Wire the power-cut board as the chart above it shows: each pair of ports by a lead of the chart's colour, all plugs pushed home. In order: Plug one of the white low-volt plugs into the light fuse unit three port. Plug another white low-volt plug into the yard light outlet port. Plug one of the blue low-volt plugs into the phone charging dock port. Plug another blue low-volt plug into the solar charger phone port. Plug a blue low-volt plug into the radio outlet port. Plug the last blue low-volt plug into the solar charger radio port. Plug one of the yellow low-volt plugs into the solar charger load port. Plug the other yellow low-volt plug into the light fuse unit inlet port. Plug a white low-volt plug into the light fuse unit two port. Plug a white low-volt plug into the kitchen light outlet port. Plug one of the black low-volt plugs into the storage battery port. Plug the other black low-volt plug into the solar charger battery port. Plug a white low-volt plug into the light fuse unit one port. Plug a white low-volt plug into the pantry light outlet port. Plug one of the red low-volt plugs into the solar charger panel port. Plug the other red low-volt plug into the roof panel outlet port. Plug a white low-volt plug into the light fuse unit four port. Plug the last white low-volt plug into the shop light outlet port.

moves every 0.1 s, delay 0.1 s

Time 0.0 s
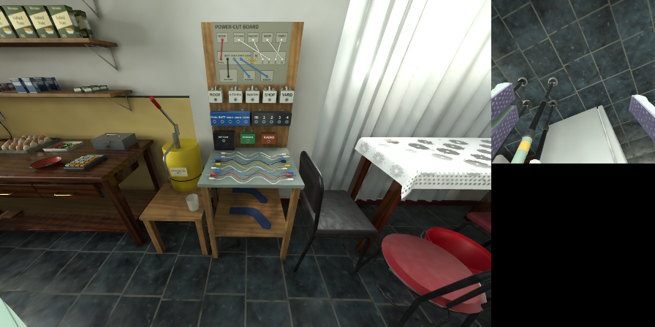C531 R614579262500600500590500455120e573551189 E527530

hold
R500498500
R500494500e500494500
R500492500e500491500
R500495500
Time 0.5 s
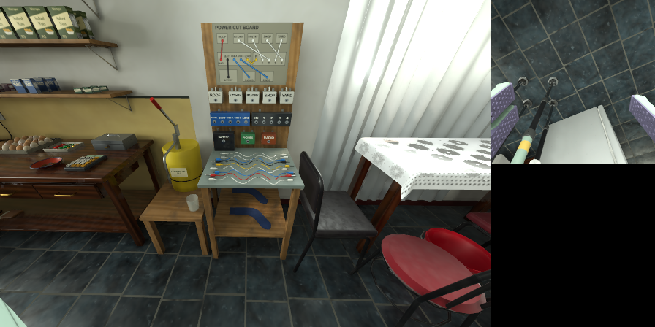C531 R614578262500600500590500455120e573552189 E527530

hold
hold
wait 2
R501500503500500499500
R505500510501500497500
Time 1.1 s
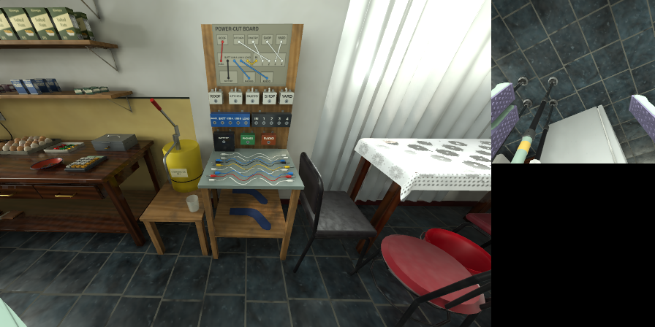C531 R614579262500600500590500455120e573551190 E527530

R510499522502501495500
R515498536504502492500
R520496551506501488500e515494525
R521493564509501485500e517492532
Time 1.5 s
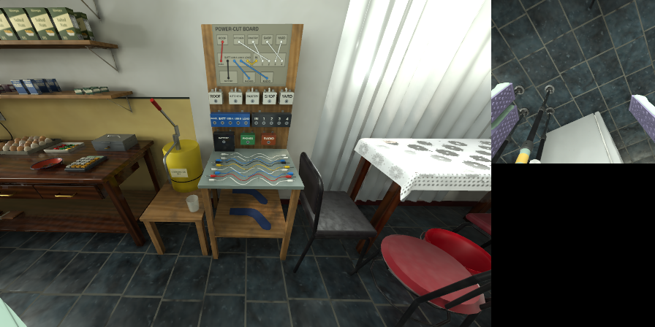C531 R618578272507600503589495454120e577551195 E527530

R520489576511500483500e518493537
R517484588514499482500e518493543
R509479594517498482500e515493546
R497473601519496483500e513492550
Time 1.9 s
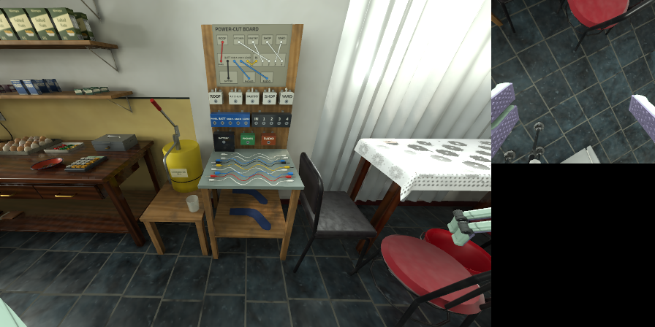C531 R627574303530594517586482452120e584548211 E527530

R484467603521495486500e509491552
R472464600522494489500e504490551
R464464593521493491500e500491548
R457463586521492492500e498491545
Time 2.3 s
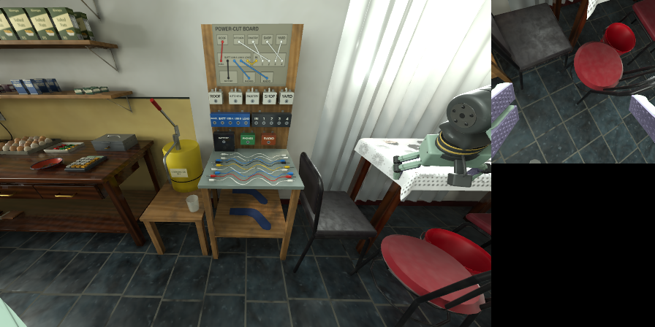C531 R621561346545578544585479451120e588543234 E527530

R453465574519491494500e496493539
R453468563518491496500e494494534
R459474549515493498500e494495527
R465479537511494498500e495496520
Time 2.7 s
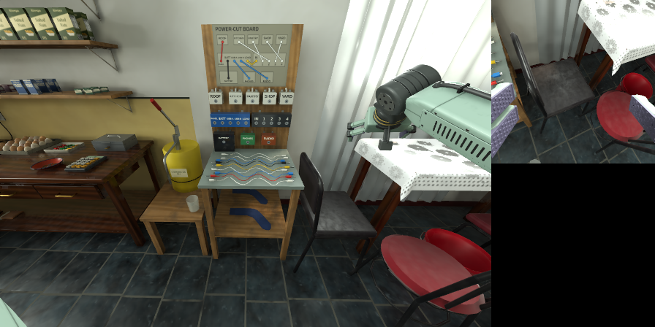C531 R603546379544559568588484456120e586539252 E527530

R476486523508495499500e497498513
R487493512
hold
hold
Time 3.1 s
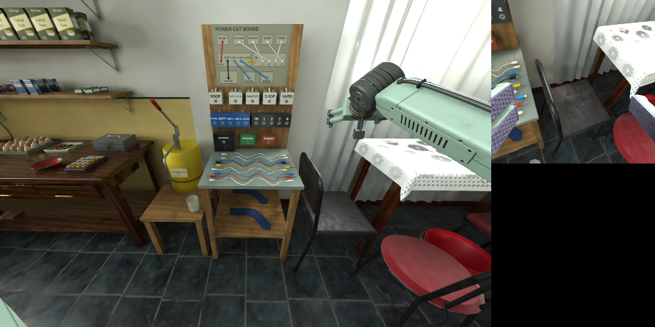C531 R592540390540550576591488460120e584538259 E527530

hold
R500499500
R499498501501499500500
R496495502
R493491503502499500500e501504504
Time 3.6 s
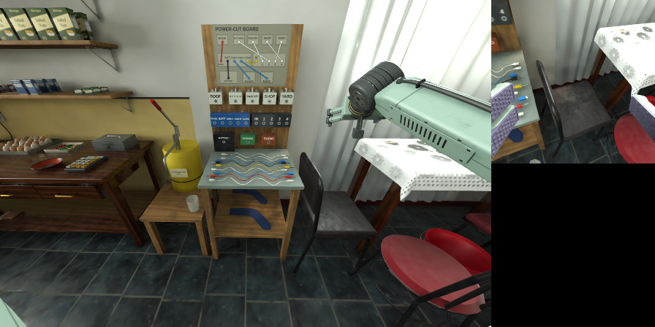C531 R591539390540550577591488461120e585538259 E527530

R489487505504498500500e502506507
R488483506505497501500e503508508
R486479506505497501500e502508510
R483476506506497501500e502509512
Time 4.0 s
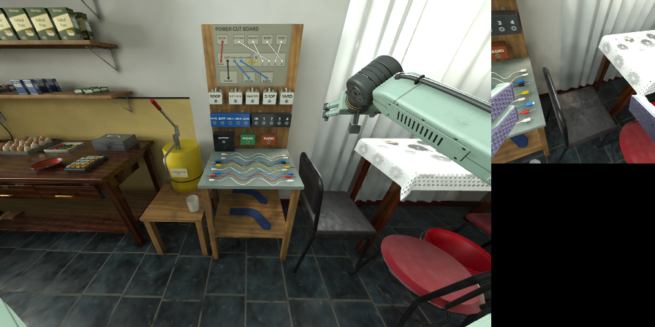C531 R587534392537546581592491463120e585540262 E527530

R482472506508497501500e502511514
R483469506509497502500e502513516
R484467504509497503500e502515518
R485465502510497504500e501516520
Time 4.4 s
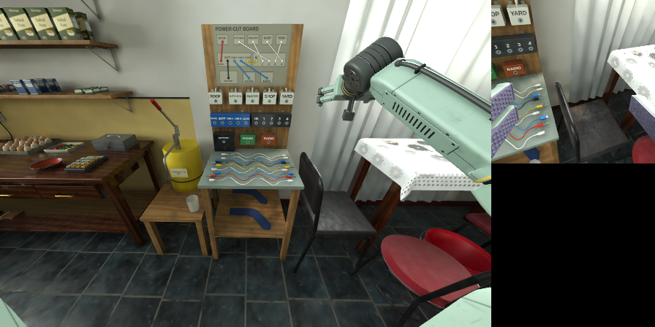C531 R580522395532538587594497466120e586545268 E527530

R488464499511497506500e501519521
R492465497511497507500e500521522
R498466496511498508500e498522525
R504470495511500510500e496523526
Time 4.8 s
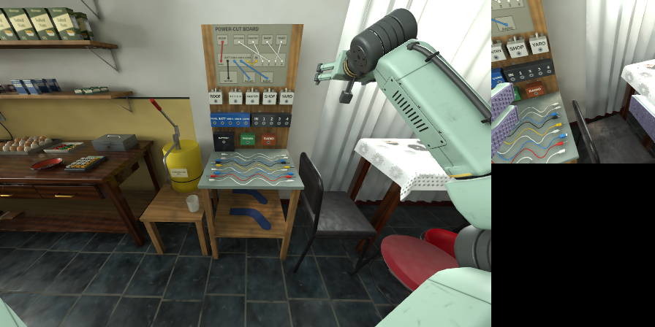C531 R575507394525527593595510471120e586552277 E527530

R509475494511500512500e495524526
R516480494510501513500e492527529
R521487495509501514500e489528531
R523493497509501515500e486530532
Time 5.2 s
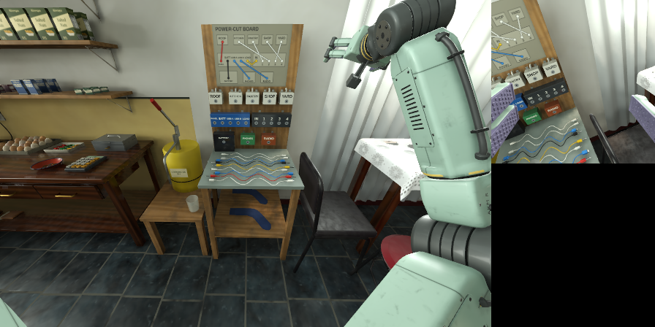C531 R578495392521516596592530475120e583562289 E527530

R523500501508502514500e481530534
R521505505508502512500e474531538
R514508509507502509500e468527539
R505507512506503506500e462521539
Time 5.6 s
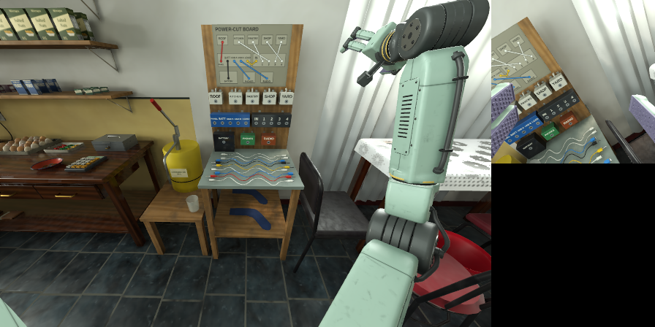C531 R588494391519509598583551479120e575575303 E527530

R494504512504504502500e457516537
R484500511503505499500e454511534
R477496509503506497500e452504531
R471495507502507497500e446503529
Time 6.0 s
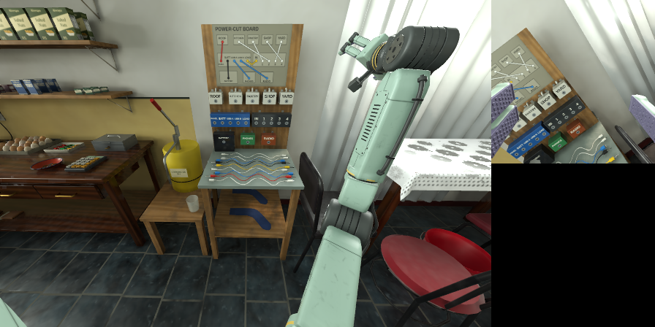C531 R587497396523504597579557479120e558582319 E527530

R468494503501507497500e445498525
R467494499500507497500e443495521
R469499496498507498500e440494517
R470505496496507499500e437494513
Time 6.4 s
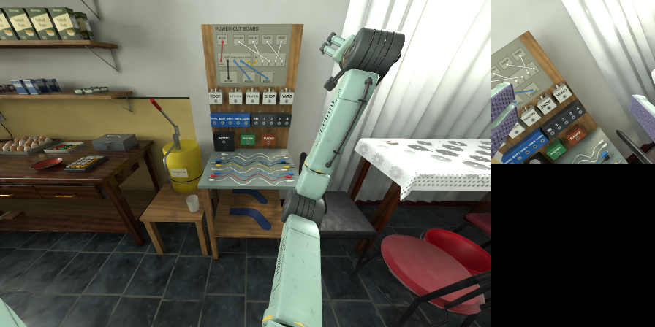C531 R574495398531501595580554473120e535582330 E527530

R470510495495507500500e438497508
R471517493493506501500e438498503
R472522492491506502500e440495499
R472526491490505503500e441495495
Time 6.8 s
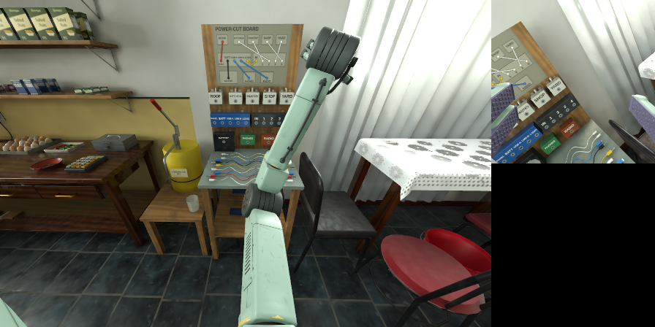C531 R562501396539509592577552463120e508580334 E527530

R470532489488504503500e439494490
R469537489486503503500e442495486
R469539488485502503500e447494483
R468541485484502503500e446496479
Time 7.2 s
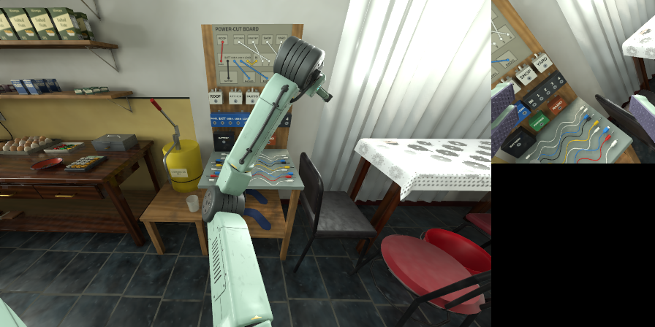C531 R549515393543526587573548450120e483579330 E527530

R466544483482501503500e449494476
R466545482481500503500e455495475
R466545480481498503500e456497472
R466543478481497502500e459494470
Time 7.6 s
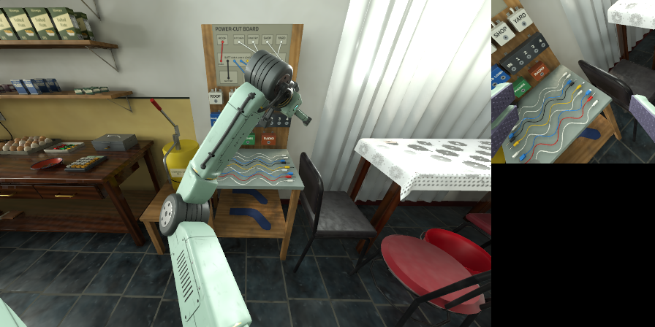C531 R535535386541548577571536439120e461579320 E527530

R466542476481497502500e464494470
R467541475482496502500e467495469
R468540475482495503500e471495470
R469538474482494504500e475493471
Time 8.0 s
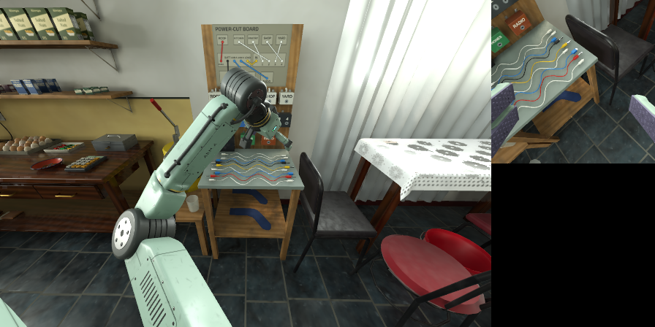C531 R520554376536568564574521436120e444578306 E527530

R469536474483493504500e478491471
R470534474484492504500e480491471
R472532474485492504500e482492472
R474529475486493504500e485494475
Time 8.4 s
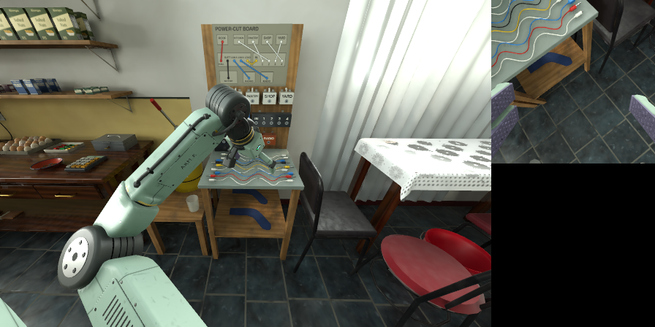C531 R507569365526583549580510440120e434575293 E527530

R476527477487493504500e487493476
R478524478488494503500e490492478
R481520480490494503500e492495482
R484516482491495503500e494496486
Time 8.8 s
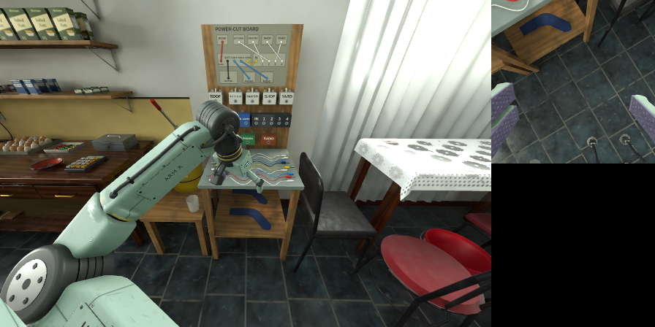C531 R497582354517592534585503448120e428572283 E527530

R487514485492496502500e495495487
R489511487494496502500e496497489
R491508490495497502500e497498492
R495505493496498501500e499497496
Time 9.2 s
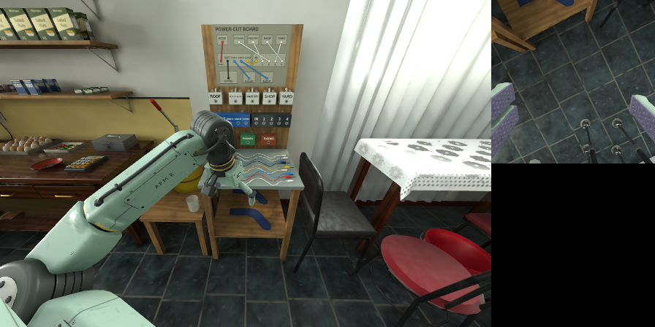C531 R490588347512596525589501454120e425571276 E527530

R497503497e499498497
R499501499
hold
hold
